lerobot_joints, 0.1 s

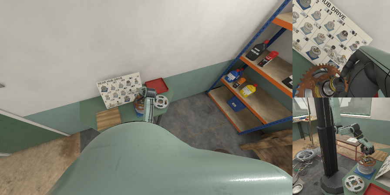R joints 19 6 106 16 -79 -26, 586 -98 204, 0 -1 -100, 99 14 0, 7, tips 22 37 129, 24 72 130, 8 53 77, -13 52 69. Torso joints 826. Base. Head -14 58. Camera 97 -16 993, 52 -13 -84, -24 -97 0
{"j1.pos": 19.0, "j2.pos": 5.8, "j3.pos": 106.3, "j4.pos": 15.9, "j5.pos": -78.5, "j6.pos": -25.9, "grip.pos": 6, "thumb_x.pos": 22.1, "thumb_y.pos": 36.5, "thumb_z.pos": 128.9, "index_x.pos": 23.9, "index_y.pos": 72.3, "index_z.pos": 130.4, "middle_x.pos": 8.2, "middle_y.pos": 53.4, "middle_z.pos": 77.4, "ring_x.pos": -13.5, "ring_y.pos": 51.6, "ring_z.pos": 68.7, "t1.pos": 826.4, "forward.pos": 0.0, "left.pos": 0.0, "turn_left.pos": 0.0, "pan.pos": -13.9, "tilt.pos": 57.7}

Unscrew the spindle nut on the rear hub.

{"j1.pos": 22.4, "j2.pos": 9.9, "j3.pos": 101.1, "j4.pos": 26.3, "j5.pos": -85.0, "j6.pos": -44.5, "grip.pos": 0, "thumb_x.pos": 23.4, "thumb_y.pos": 46.6, "thumb_z.pos": 124.9, "index_x.pos": 25.1, "index_y.pos": 64.4, "index_z.pos": 126.5, "middle_x.pos": 8.2, "middle_y.pos": 54.5, "middle_z.pos": 75.6, "ring_x.pos": -13.5, "ring_y.pos": 51.6, "ring_z.pos": 68.6, "t1.pos": 826.3, "forward.pos": 0.0, "left.pos": 0.0, "turn_left.pos": 0.0, "pan.pos": -13.9, "tilt.pos": 57.7}
